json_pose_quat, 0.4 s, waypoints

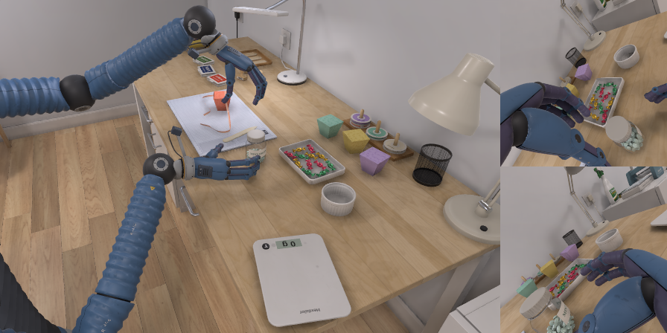R 890 61 74, 84 49 -21, 51 -86 0, 115, tips 15 -24 140, 23 106 142, 6 107 142, -11 108 137. L 935 145 200, 1 -8 -100, -83 55 -6, 77, tips 15 5 142, 23 -88 142, 6 -88 142, -10 -89 137. Camera 556 -746 680, 34 73 -60, 91 -42 0
{"right": {"position": [0.890, 0.061, 0.074], "rotation": [0.164, -0.749, -0.205, -0.608], "gripper": 0.115, "thumb": [0.015, -0.024, 0.140], "index": [0.023, 0.106, 0.142], "middle": [0.006, 0.107, 0.142], "ring": [-0.011, 0.108, 0.137]}, "left": {"position": [0.935, 0.145, 0.200], "rotation": [0.013, 0.470, -0.881, 0.040], "gripper": 0.077, "thumb": [0.015, 0.005, 0.142], "index": [0.023, -0.088, 0.142], "middle": [0.006, -0.088, 0.142], "ring": [-0.010, -0.089, 0.137]}}

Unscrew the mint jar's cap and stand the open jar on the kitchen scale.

{"right": {"position": [0.905, 0.073, 0.057], "rotation": [0.163, -0.750, -0.206, -0.608], "thumb": [0.015, -0.023, 0.141], "index": [0.023, 0.107, 0.142], "ring": [-0.011, 0.107, 0.137]}, "left": {"position": [0.947, 0.133, 0.197], "rotation": [-0.001, 0.441, -0.897, 0.002], "thumb": [0.015, 0.006, 0.141], "middle": [0.006, -0.089, 0.142]}}
